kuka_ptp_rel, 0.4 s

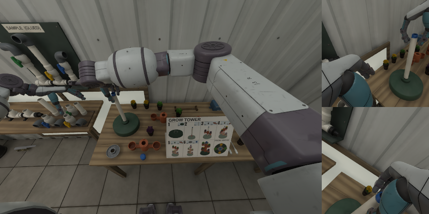R joints 100 2 -96 95 51 -88 96, 629 268 332, 0 -1 -100, 100 -1 0, 40, tips 22 27 153, 29 88 155, 6 88 154. L joints 37 70 -23 81 111 -71 -29, 614 539 282, -21 -38 -90, -87 50 0, 119, tips 22 14 152, 30 -130 154, 6 -130 154. Torso joints 548. Base. Camera 134 -3 785, 66 -2 -75, -4 -100 0

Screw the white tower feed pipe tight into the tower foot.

R: PTP_REL {A1 0.64, A2 7.29, A3 -0.49, A4 1.18, A5 8.65, A6 26.27, A7 -39.39}
R: GRIP(40.6)
L: PTP_REL {A1 0.13, A2 -0.05, A3 -0.01, A4 -0.10, A5 -0.02, A6 -0.08, A7 -0.03}
